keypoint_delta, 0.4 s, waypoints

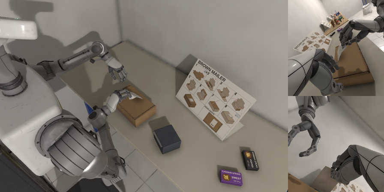R -113 882 829, 70 37 61, 28 -93 24, 0, tips 17 43 134, 25 56 135, 7 59 135, -11 53 131. L -180 884 966, 8 100 -4, -87 9 48, 39, tips 14 -23 134, 25 -78 135, 6 -78 136, -11 -79 132. Base. Camera 1890, -1 73 68, 100 1 0

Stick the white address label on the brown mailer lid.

R495522499502505497502505497t497503499i499499499m500499499r500501500 L543508470482496512488504502t500500500i500500500m500499500r500500500 B500500500
